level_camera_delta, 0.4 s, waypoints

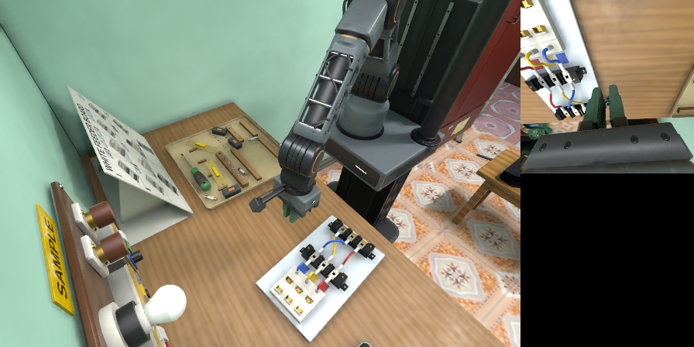R 80 565 416, 0 100 0, -65 0 76, 10. Base. Camera 1484, 0 72 70, 100 0 0

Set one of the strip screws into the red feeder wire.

R571516400500496500497 B500500500
